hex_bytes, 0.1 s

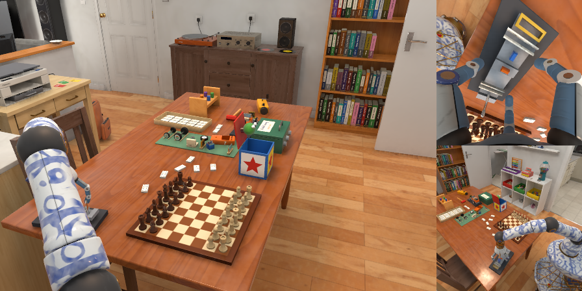R -509 696 924, 0 100 1, 18 0 98, 97, tips 0 -56 147, 49 28 147, -49 28 146. Base. Camera 760, 0 46 89, 100 0 0

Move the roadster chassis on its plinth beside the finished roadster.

8057FF840800800800511800800800800800800800800800800800800
